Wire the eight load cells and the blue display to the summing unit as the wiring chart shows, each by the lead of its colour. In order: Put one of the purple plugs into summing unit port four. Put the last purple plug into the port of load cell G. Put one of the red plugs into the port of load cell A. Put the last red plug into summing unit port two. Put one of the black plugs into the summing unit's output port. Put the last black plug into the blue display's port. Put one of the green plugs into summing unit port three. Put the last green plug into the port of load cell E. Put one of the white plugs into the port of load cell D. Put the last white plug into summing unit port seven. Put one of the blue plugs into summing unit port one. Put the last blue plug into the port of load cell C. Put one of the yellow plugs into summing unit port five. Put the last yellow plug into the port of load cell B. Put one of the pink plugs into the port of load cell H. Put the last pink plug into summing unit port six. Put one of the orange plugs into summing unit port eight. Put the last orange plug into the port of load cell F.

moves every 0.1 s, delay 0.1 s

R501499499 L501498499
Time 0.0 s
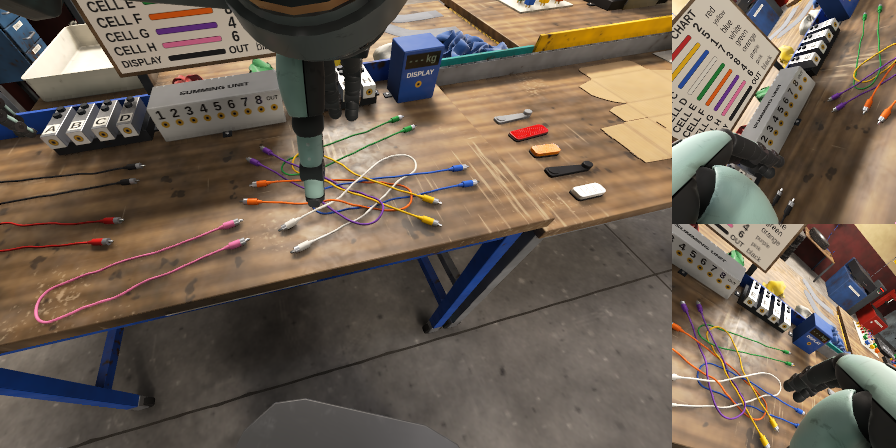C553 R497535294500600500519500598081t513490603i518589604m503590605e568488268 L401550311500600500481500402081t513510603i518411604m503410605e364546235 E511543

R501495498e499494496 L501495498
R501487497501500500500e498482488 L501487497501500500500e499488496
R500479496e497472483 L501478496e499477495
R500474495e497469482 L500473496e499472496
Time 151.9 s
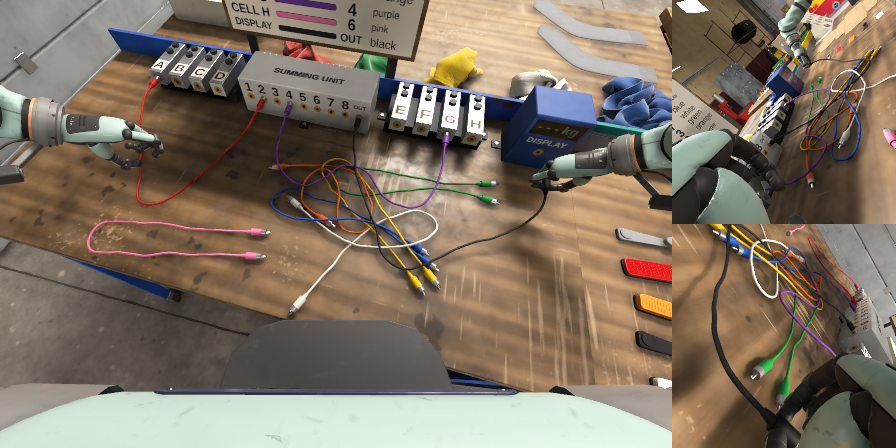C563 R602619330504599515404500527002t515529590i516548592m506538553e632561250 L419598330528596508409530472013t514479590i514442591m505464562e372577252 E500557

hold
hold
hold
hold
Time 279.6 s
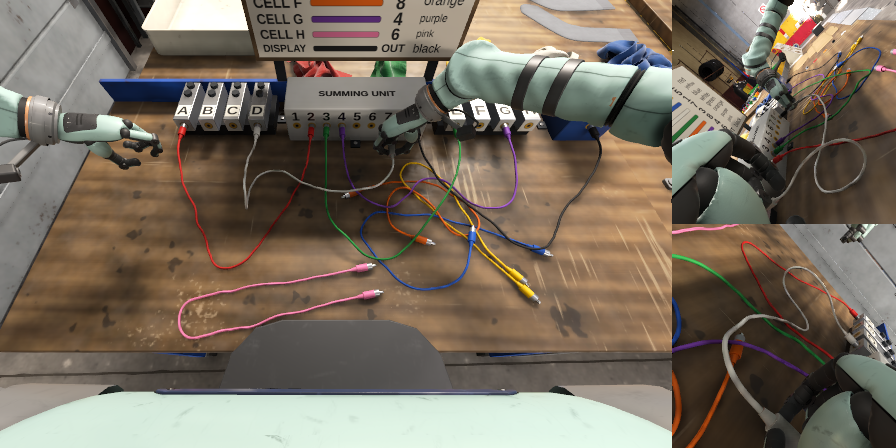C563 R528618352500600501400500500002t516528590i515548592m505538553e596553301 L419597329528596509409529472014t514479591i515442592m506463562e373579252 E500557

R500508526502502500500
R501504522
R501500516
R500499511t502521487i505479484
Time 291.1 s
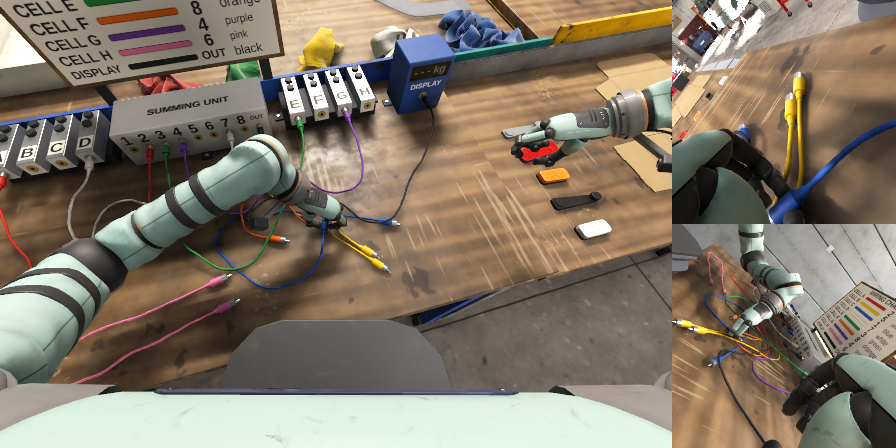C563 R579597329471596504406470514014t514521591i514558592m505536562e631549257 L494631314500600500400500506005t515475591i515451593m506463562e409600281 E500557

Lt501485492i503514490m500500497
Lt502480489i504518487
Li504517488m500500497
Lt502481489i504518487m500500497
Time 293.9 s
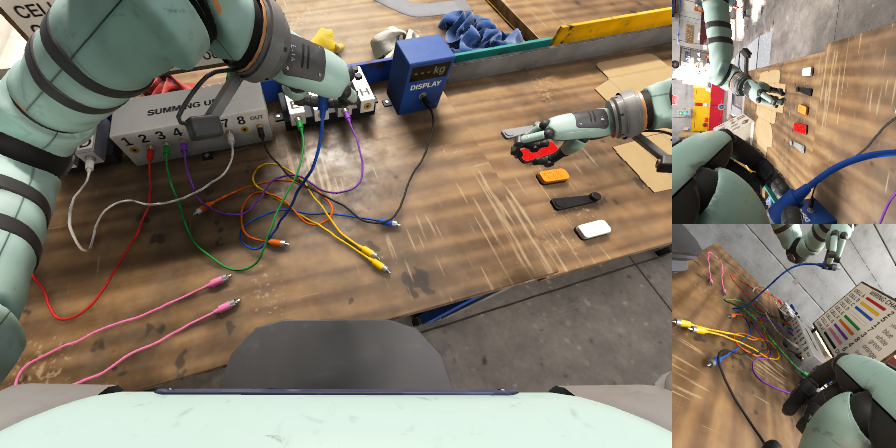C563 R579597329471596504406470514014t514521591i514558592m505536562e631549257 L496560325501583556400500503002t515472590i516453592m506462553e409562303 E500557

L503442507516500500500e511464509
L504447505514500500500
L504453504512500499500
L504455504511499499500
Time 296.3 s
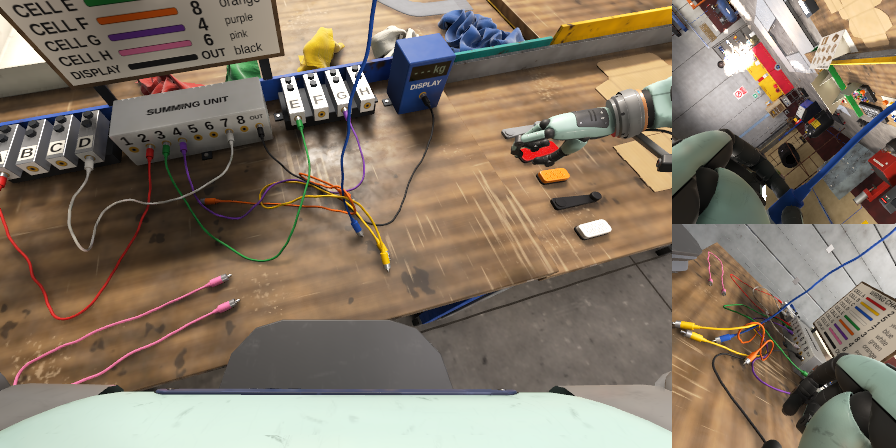C563 R579597329471596504406470514014t514521591i514558592m505536562e630549257 L509451336500518598400500500002t515472590i516453592m506462553e442499298 E500557

L499479498503500500500
L498478498503500500500
L498478498503500499500
L498479498503500499500
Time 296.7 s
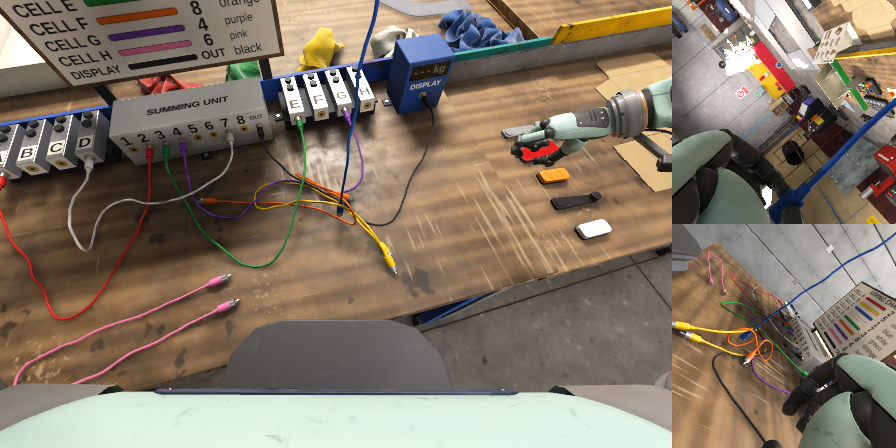C563 R579597329471596504406470514014t514521591i514558592m505536562e630549257 L509442336500515599400500500002t515472590i516453592m506462553e446494294 E500557

L499481498
L499488498502500500500
hold
hold
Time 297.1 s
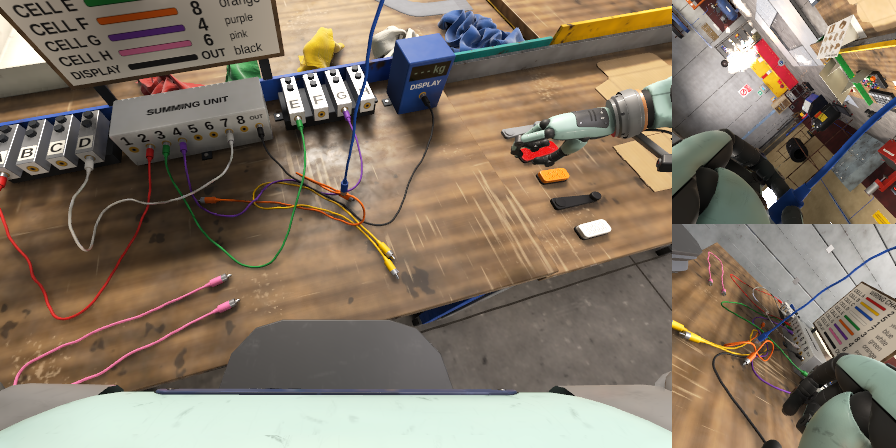C563 R579597329471595504406470514014t514521591i514558592m505536562e630549257 L509436336501512599400500501002t515472590i516453592m506462553e448490291 E500557

hold
hold
L498499497
L498498496
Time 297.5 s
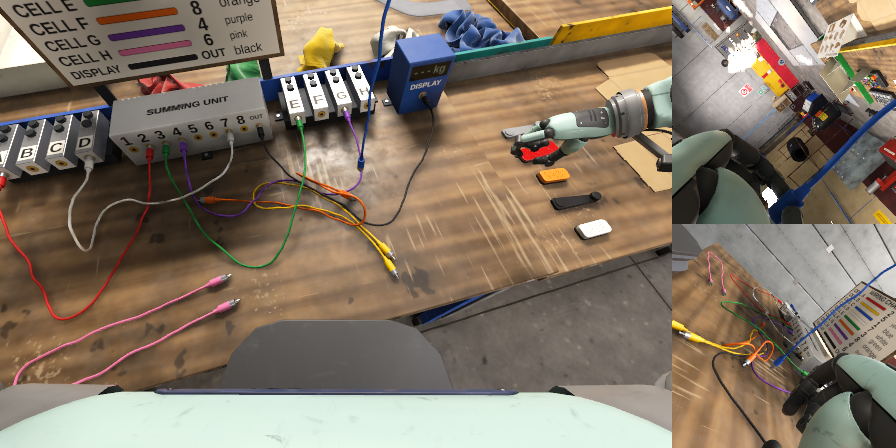C563 R579597329471596504406470514014t514521591i514558592m505536562e630549257 L509436336501512599400500501002t515472590i516453592m506462553e448490291 E500557

Li504519485
hold
L498499498
hold
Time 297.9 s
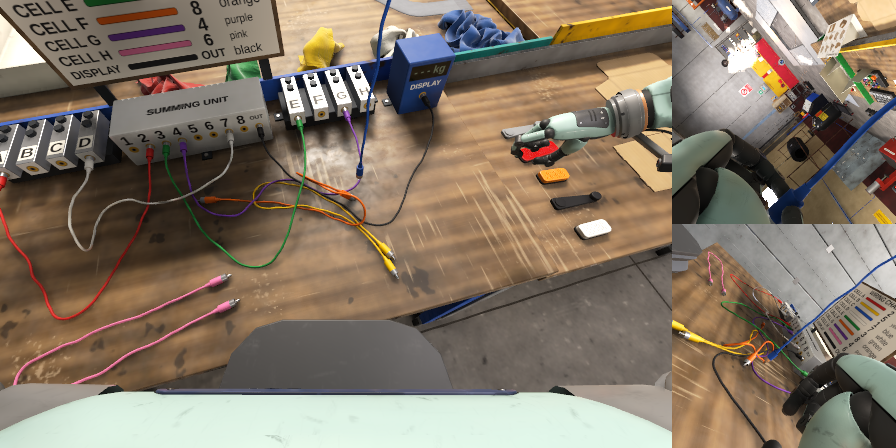C563 R579597329471596504406470514014t514521591i514558592m505536562e630549257 L509436336501512599400500501002t515472590i516453592m506462553e448490291 E500557

hold
hold
hold
hold
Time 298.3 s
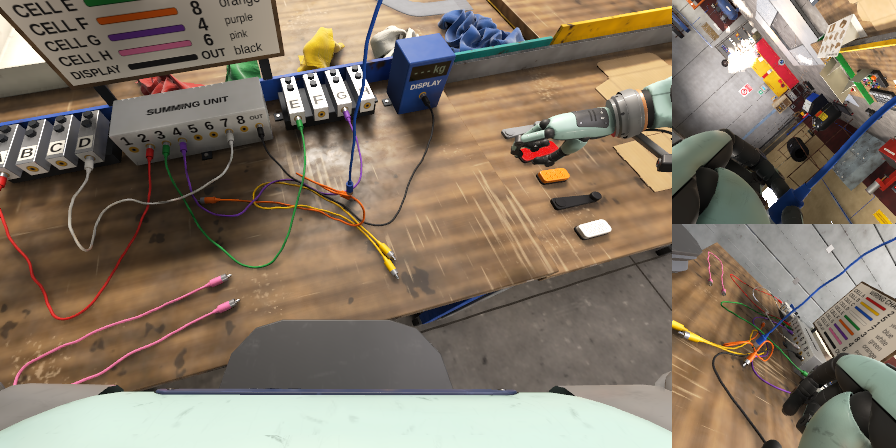C563 R579597329471596504406470514014t514521591i514558592m505536562e630549257 L509436336501512599400500501002t515472590i516453592m506462553e448490291 E500557

hold
hold
hold
hold
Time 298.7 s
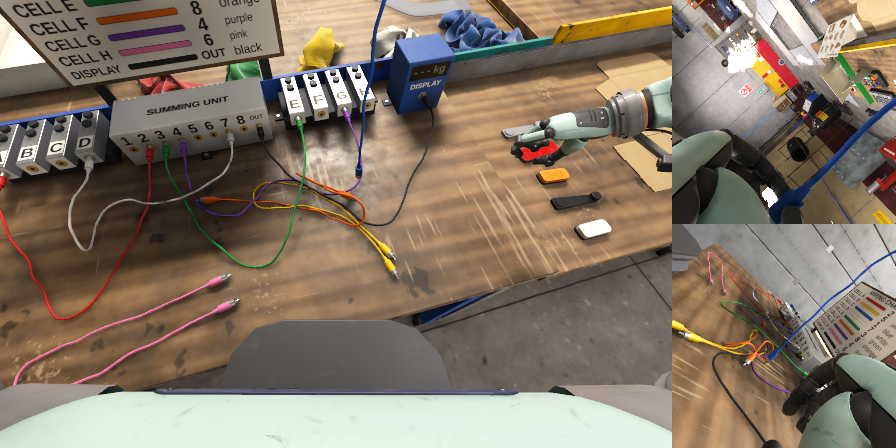C563 R579597329471596504406470514014t514521591i514558592m505536562e630549257 L509436336501512599400500501002t515472590i516453592m506462553e448490291 E500557

hold
hold
hold
hold
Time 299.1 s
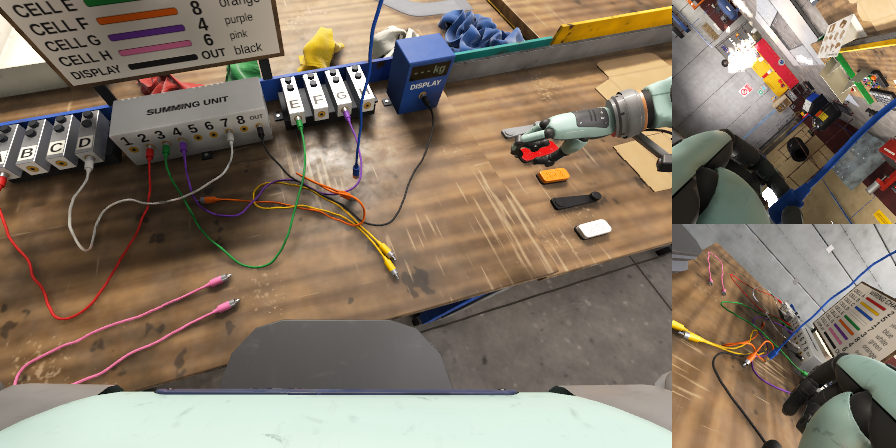C563 R579597329471596504406470514014t514521591i514558592m505536562e630549257 L509436336501512599400500501002t515472590i516453592m506462553e448490291 E500557

hold
hold
hold
hold
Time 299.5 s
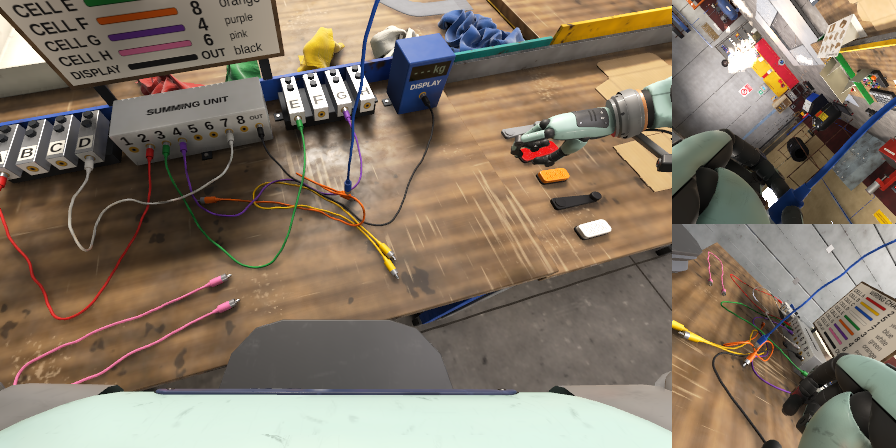C563 R579597329471596504406470514014t514521591i514558592m505536562e630549257 L509436336501512599400500501002t515472590i516453592m506462553e448490291 E500557

hold
hold
hold
hold
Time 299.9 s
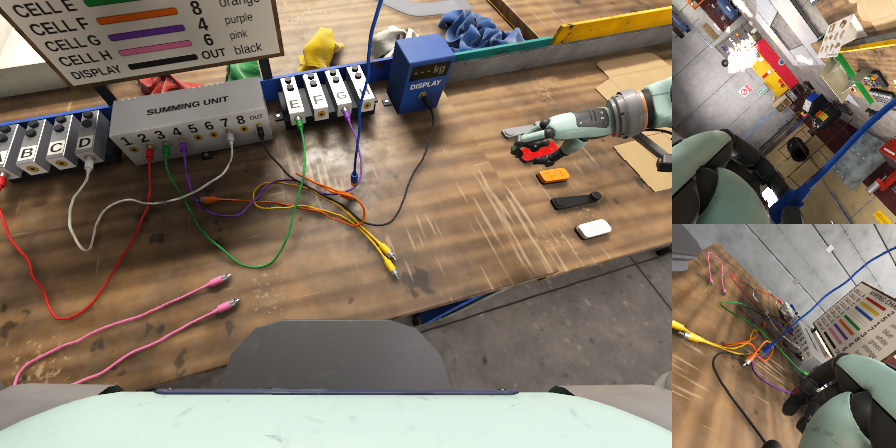C563 R579597329471596504406470514014t514521591i514558592m505536562e630549257 L509436336501512599400500501002t515472590i516453592m506462553e448490291 E500557

hold
hold
hold
hold
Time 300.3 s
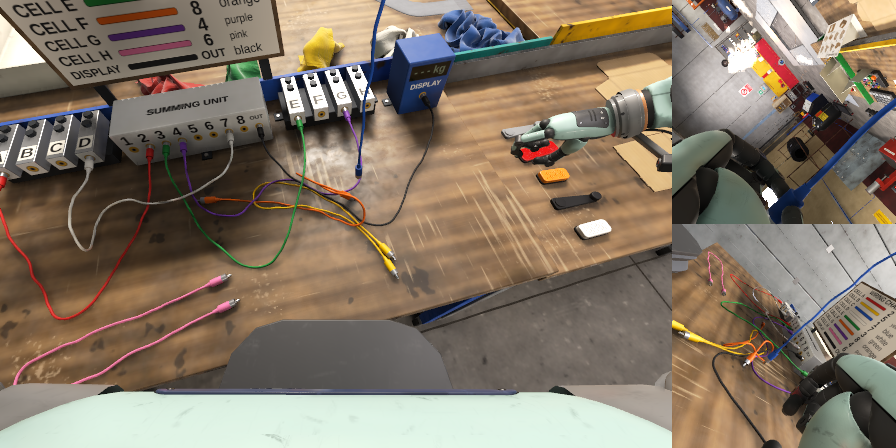C563 R579597329471596504406470514014t514521591i514558592m505536562e630549257 L509436336501512599400500501002t515472590i516453592m506462553e448490291 E500557

hold
hold
hold
hold
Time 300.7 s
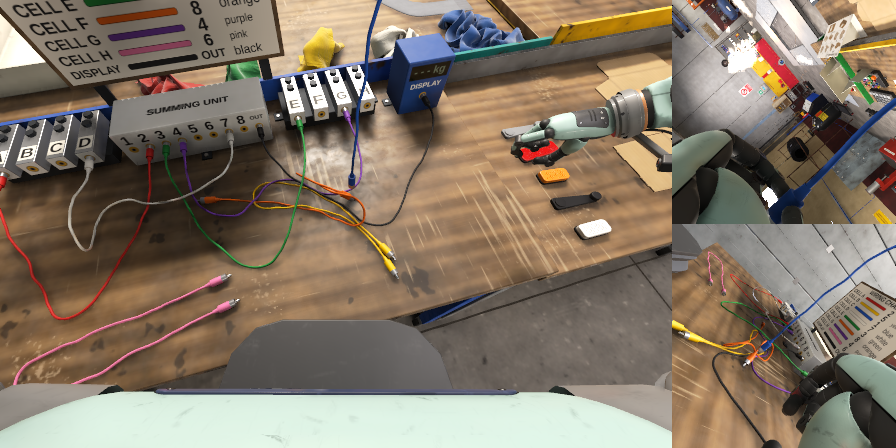C563 R579597329471596504406470514014t514521591i514558592m505536562e630549257 L509436336501512599400500501002t515472590i516453592m506462553e448490291 E500557

hold
hold
Lt502482491i505519484
hold
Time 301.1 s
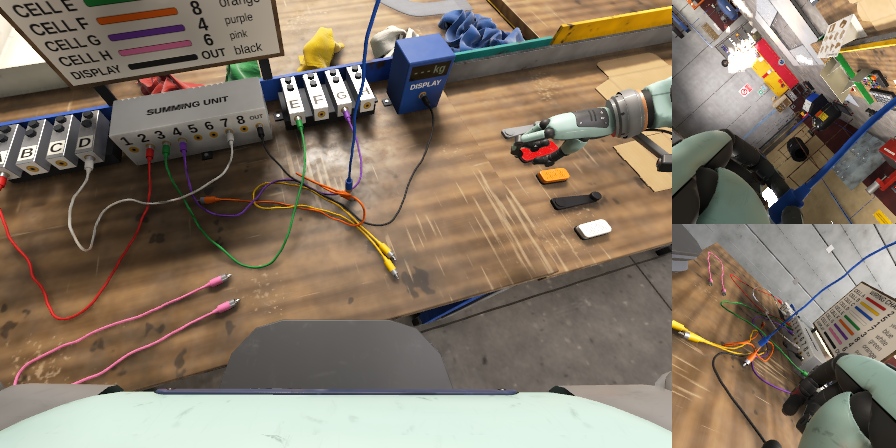C563 R579597329471596504406470514014t514521591i514558592m505536562e630549257 L509436336501512599400500501002t515472590i516453592m506462553e448490291 E500557

hold
hold
hold
hold
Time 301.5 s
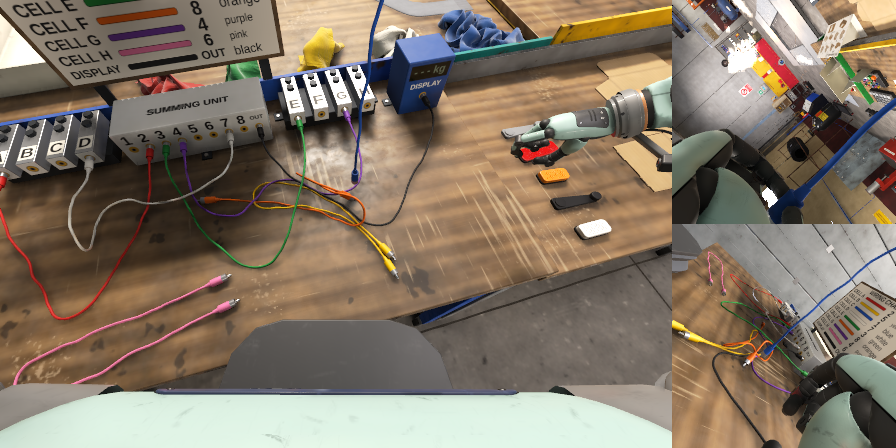C563 R579597329471596504406470514014t514521591i514558592m505536562e630549257 L509436336501512599400500501003t515473590i515453592m506462553e448490291 E500557

hold
hold
B500502502
B500512511
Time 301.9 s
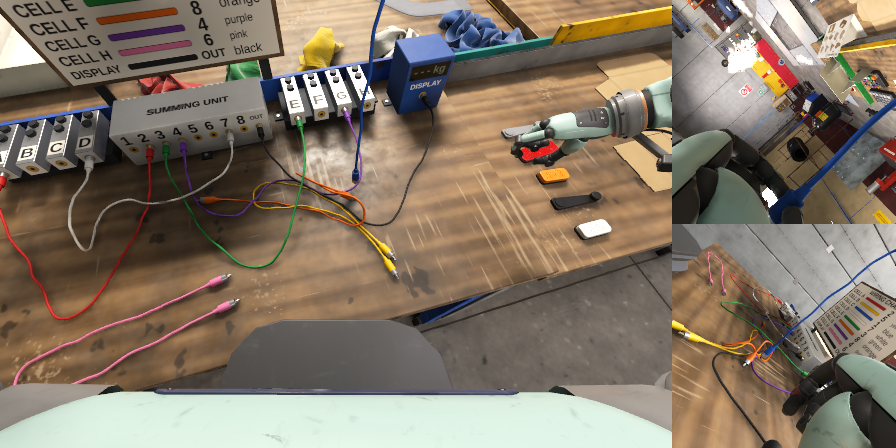C563 R579597329471595504406470514014t514521591i514558592m505536562e630549257 L509436336501512599400500501003t515473590i515453592m506462553e448490291 E500557

B501527525
B501541538
B501550547
B500555552
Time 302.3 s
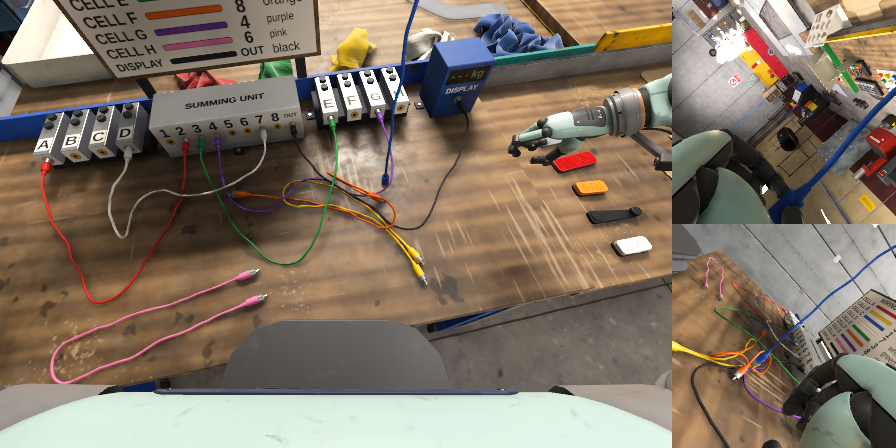C563 R577597329470595504406470514014t514521591i514558592m505536562e631549255 L508436336500512599400500500003t515473590i515453592m506462553e448490292 E500557

B500554551
B500548545
B501537535
B501522521
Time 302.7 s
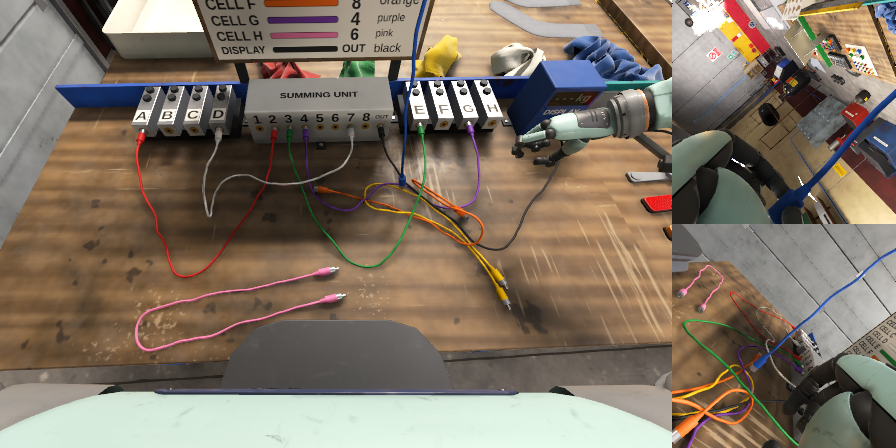C563 R580596328471596504405471514014t514521591i514558592m505536562e636548254 L509436335501512599400501501003t515473590i515453592m506462553e454489291 E500557

hold
hold
hold
hold
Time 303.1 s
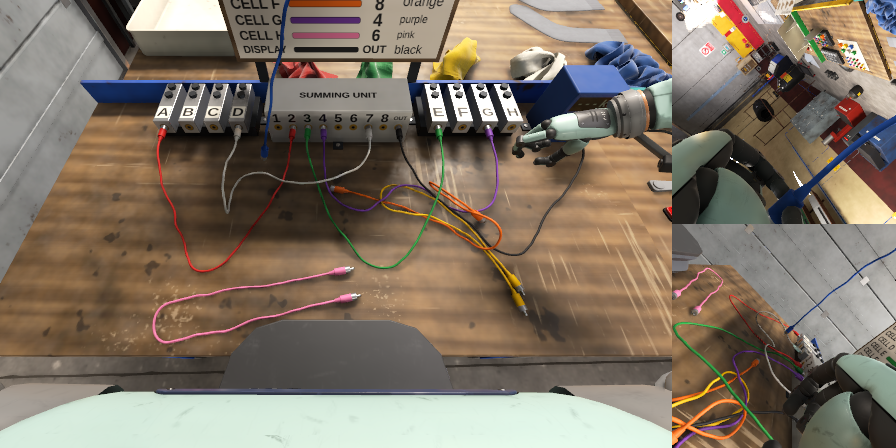C563 R579597329471595504406470514014t514521591i514558592m505536562e630549257 L510436336501512599400500501003t515473590i515453592m506462553e448489291 E500557

hold
hold
hold
hold
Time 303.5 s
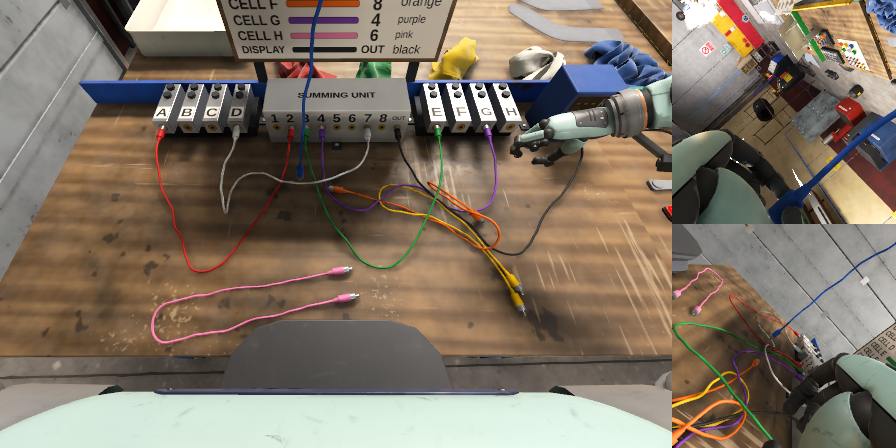C563 R579597329471596504405471514014t514521591i514558592m505536562e631549257 L508436336501512599400500500003t515473590i515453592m506462553e448490291 E500557

hold
hold
hold
hold
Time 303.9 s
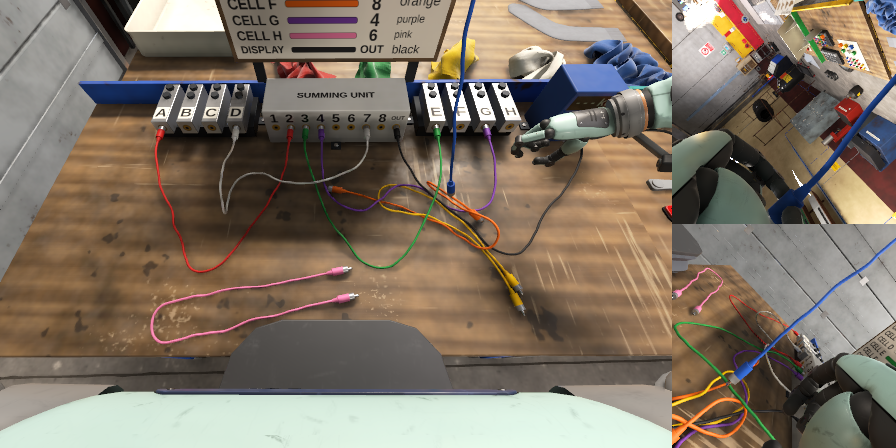C563 R579597329471595504406470514014t514521591i514558592m505536562e630549257 L509436336501512599400500501003t515473590i515453592m506462553e448490291 E500557

hold
hold
L493499497
L486499496500499500500
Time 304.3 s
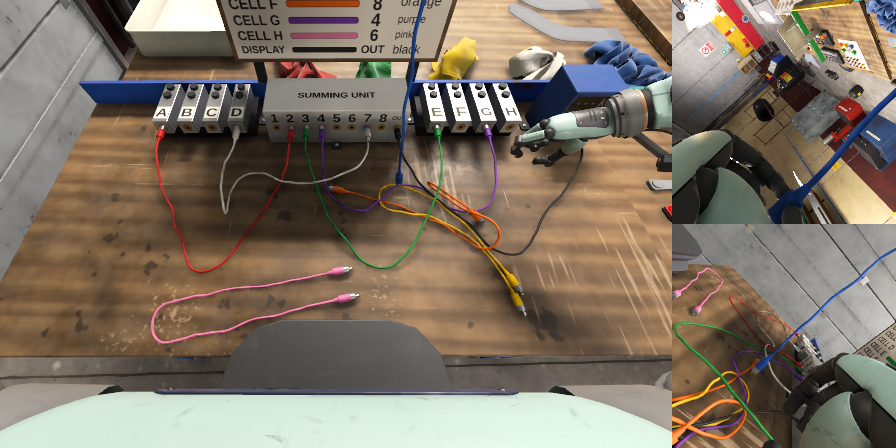C563 R579597329471596504406470514014t514521591i514558592m505536562e631549257 L509436336501512599400500501003t515473590i515453592m506462553e448490291 E500557

L478498495
L472498494500499500500
L470499494
L471499493500499500500
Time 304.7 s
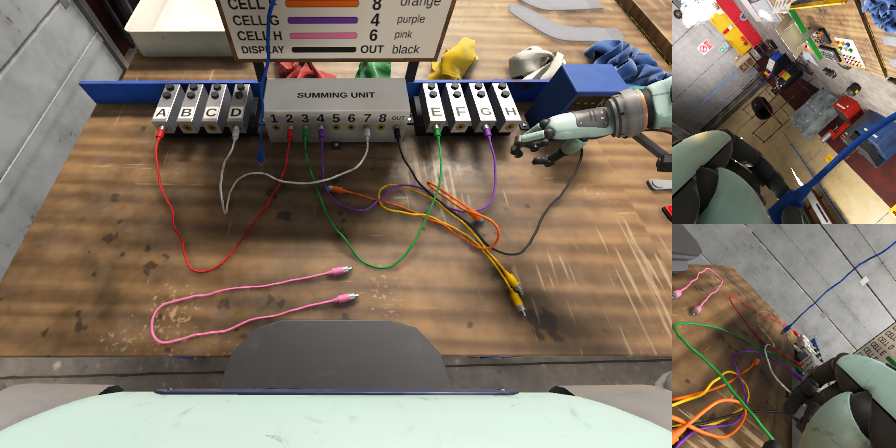C563 R579597329471595504406470514014t514521591i514558592m505536562e630549257 L499436334499511599400500499003t515473590i515453592m506462553e442491292 E500557

L470499493499498500500
L467498493499498500500
L460498492500498500500
L453499490500498500500
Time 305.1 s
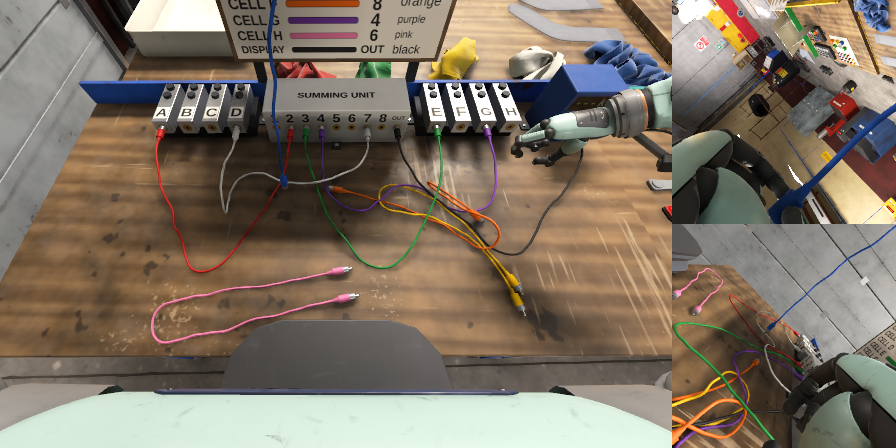C563 R579597329471595504406470514014t514521591i514558592m505536562e630549257 L486436332497512599400500497003t515473590i515453592m506462553e433492293 E500557

L448499489500498500500
L445498489499497500500
L445498489499497500500
L445499489500497500500
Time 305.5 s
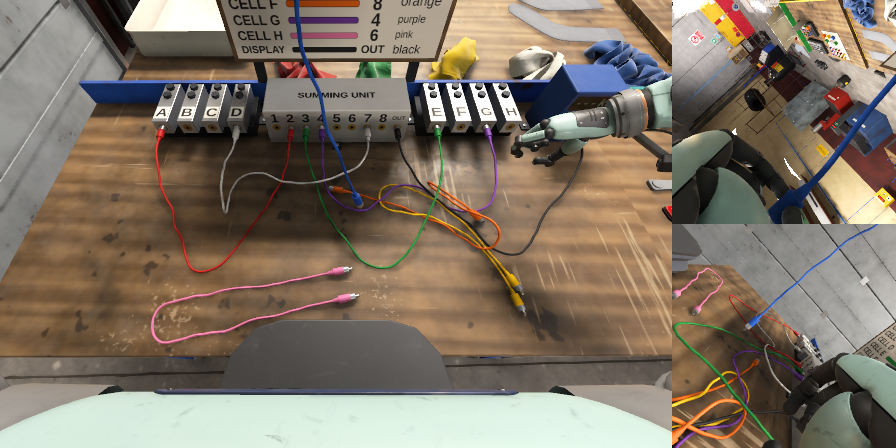C563 R579597329471596504406470514014t514521591i514558592m505536562e631549257 L463436327494512599400500493003t515473590i515453592m506462553e419494291 E500557

L445499489500497500500
L445498489499497500500e475506489
L445498489499497500500e478505488
L445499489e477505486
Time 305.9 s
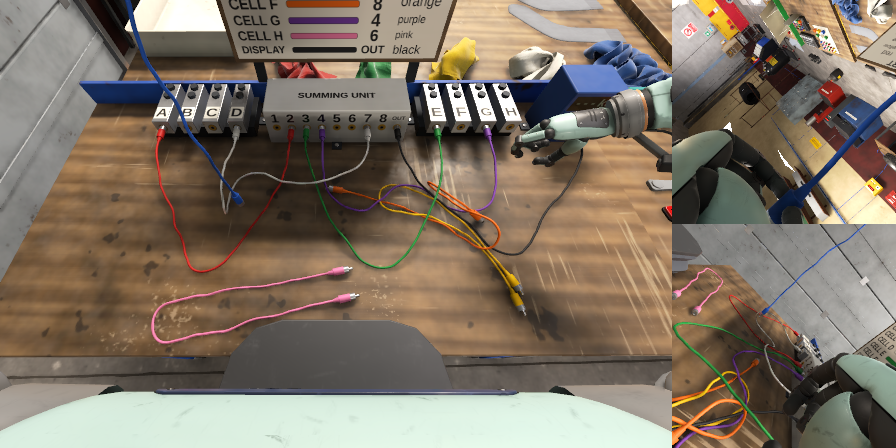C563 R579597329471595504406470514014t514521591i514558592m505536562e631549257 L439436323490512599401500490003t515473590i515453592m506462553e405497286 E500557

L445499489500497500500e478505485
L445498488500497500500e481503484
L446499488500497500500
L448499489500497500500
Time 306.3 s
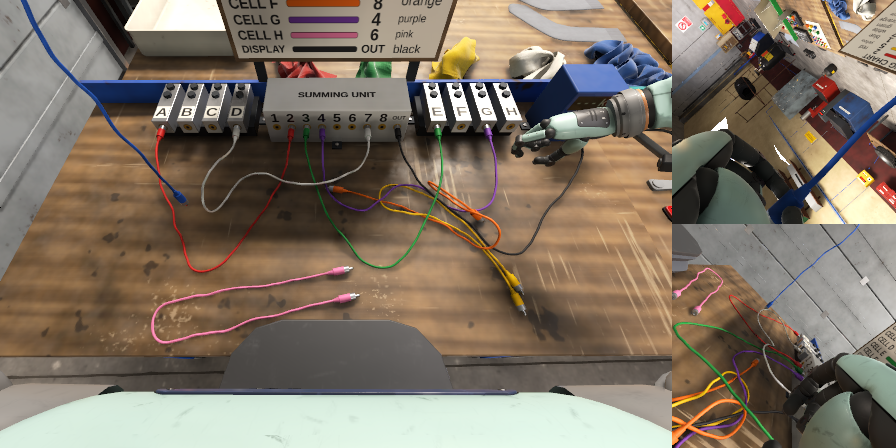C563 R579597329471596504406470514014t514521591i514558592m505536562e631549257 L415436319487512598401500487003t515473590i515453592m506462553e396499279 E500557

L453498490499497500500
L459498491499497500500
L466499492
L473500494500498500500
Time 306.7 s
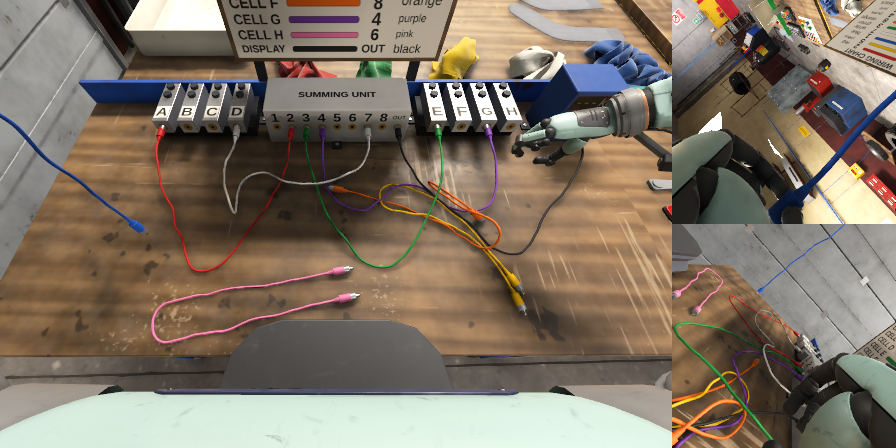C563 R579596329471596504406470514014t514521591i514558592m505536562e631549257 L395436315484512598401500483003t515473590i515453592m506462553e391498272 E500557

L483507498
L492515501500498500500
L501521503
L511523505499499500500
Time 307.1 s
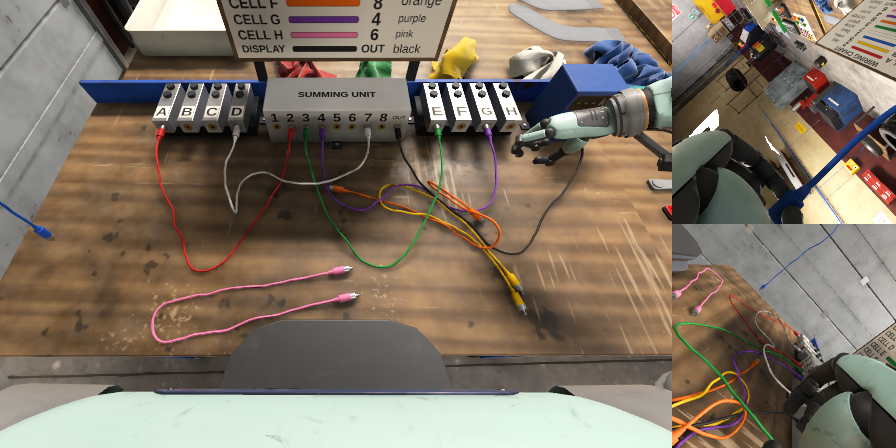C563 R579596329471596504406470514014t514521591i514558592m505536562e631549257 L389441315481512597402500481003t515473590i515453592m506462553e387502270 E500557

L526522505498500500500e492524511
L540520505497501500500e497518512
L551519505495501499500e501513512
L556519506494501499500
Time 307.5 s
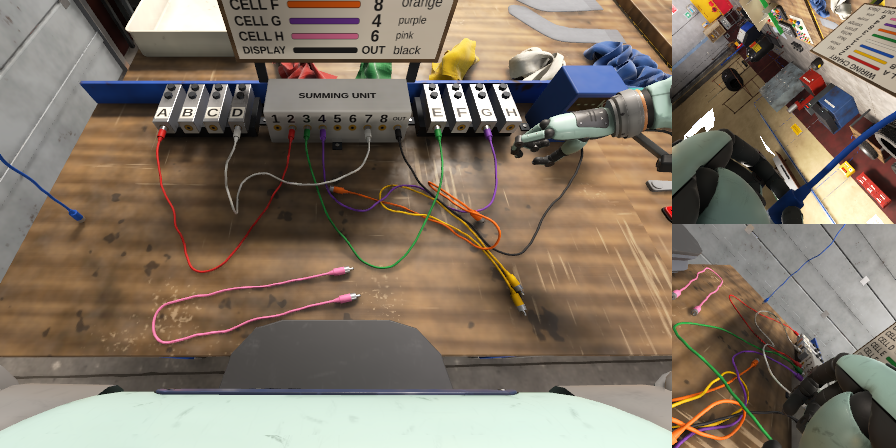C563 R579597329471596504406471514014t514521591i514558592m505536562e631549257 L402452318480515597402500480003t515473590i515453592m506462553e383512274 E500557

L557520507495502499500
L556523507495503499500
L553527508494503499500e510508518
L550530509493502498500
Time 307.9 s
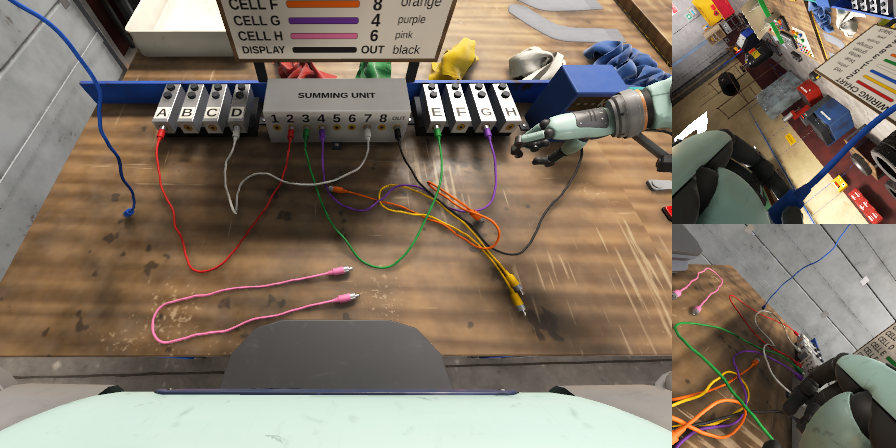C563 R579597329471596504406470514014t514521591i514558592m505536562e631549257 L426462321482523596402500482003t515473590i515453592m506462553e384515278 E500557

L548533509493502498500
L546536509493503499500
L542539508492503499500t501482491i505520483
L538543507490503498500e510515517
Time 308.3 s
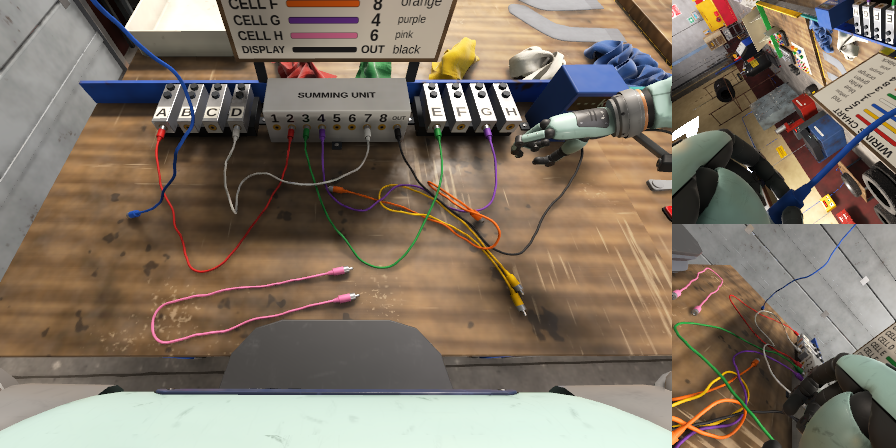C563 R579597329471596504406470514014t514521591i514558592m505536562e631549257 L447478326485533593401500484003t515473590i515453592m506462553e388519285 E500557

L533547507488503498500e510518517
L528549506487503498500
L522552504486502498500
L517554503485503498500
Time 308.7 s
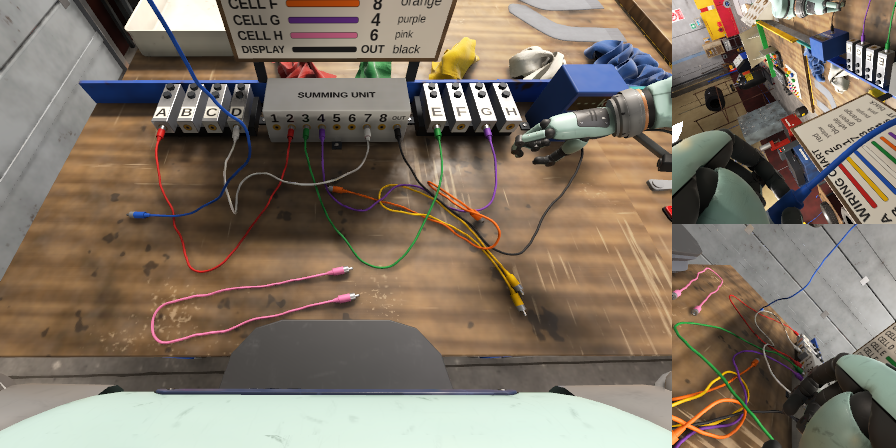C563 R579597329471596504406470514014t514521591i514558592m505536562e631549257 L461500329489549586401500487003t514473590i516453592m506462553e391525291 E500557

L513555503485503498500e500531507
L511556503484503498500e502534507
L509556503484502498500e500535504
L507556504485502499500e500536502
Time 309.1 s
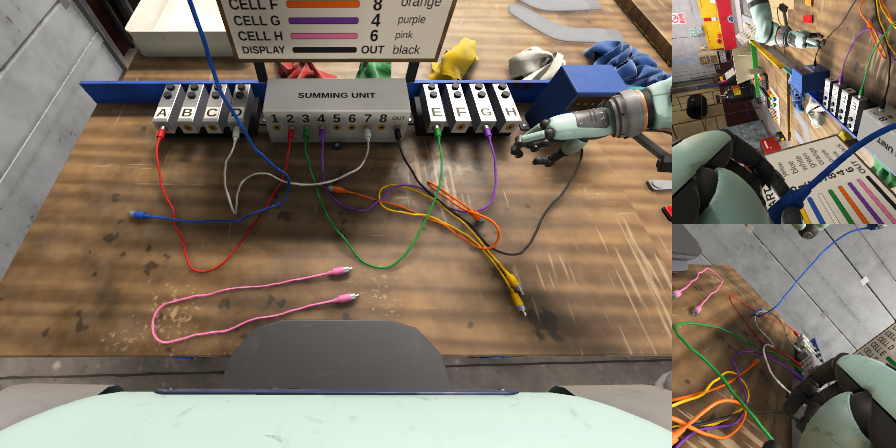C563 R579597329471596504406470514014t514521591i514558592m505536562e631549257 L467526331493568573400500491003t514473590i516453592m506462553e391538294 E500557

L505557504485502499500e499538499
L503557503485503499500e500540496
L500557503486503499500e502541494
L499557504486502499500
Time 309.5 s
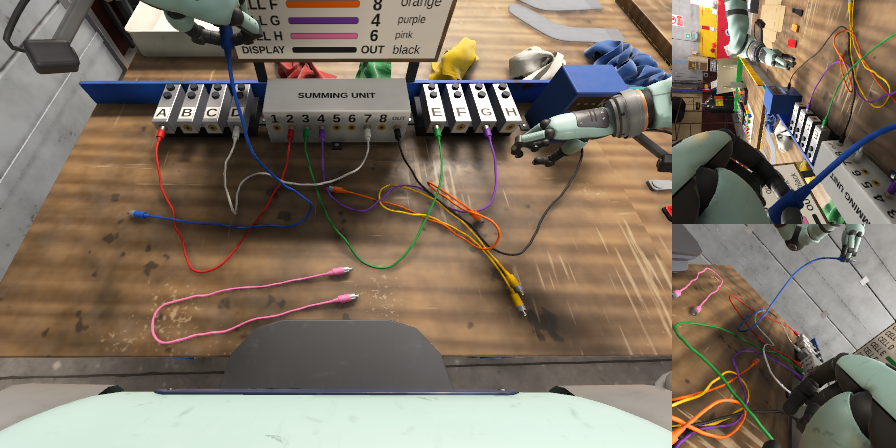C563 R579597329471596504406470514014t514521591i514558592m505536562e631549257 L469553332497583556400500494003t514473590i516453592m506462553e391555293 E500557

L499557506486501499500
L499556508485502500500
L497554510485502500500e509531493
L496551512485501500500e511529494
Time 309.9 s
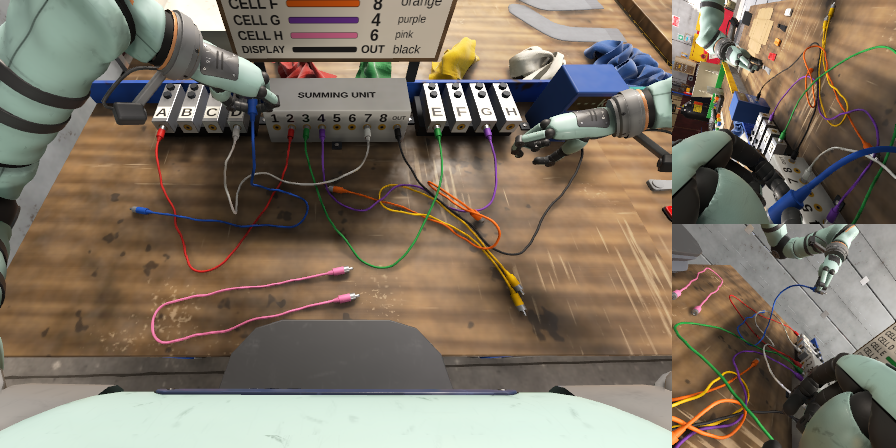C563 R579597329471596504406470514014t514521591i514558592m505536562e631549257 L469578335499593536400500497003t514473590i516453592m506462553e392570289 E500557

L496550513485501500500e512523497
L495550514485501500500e513520500
L494548515485501500500e516517502
L495544516486501500500
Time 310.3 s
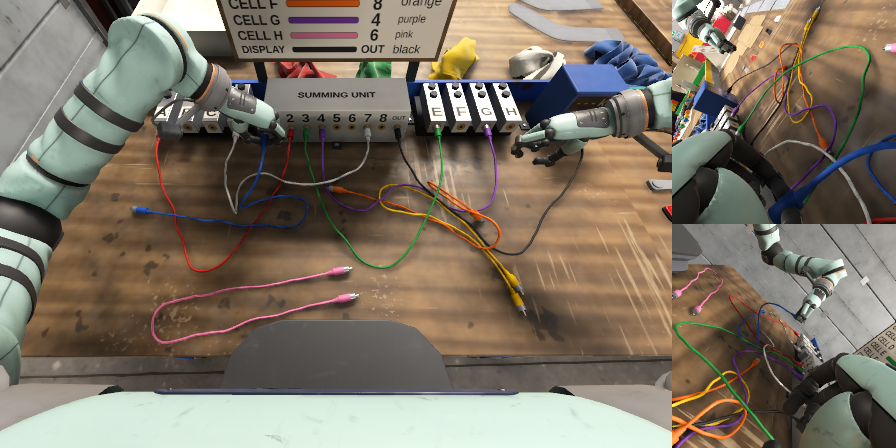C563 R579597329471596504406470514014t514521591i514558592m505536562e631549257 L467602341500599513400500499003t514473590i516453592m506462553e397581287 E500557

L497529518490501500500
L498512519495500500500
L498503512
hold
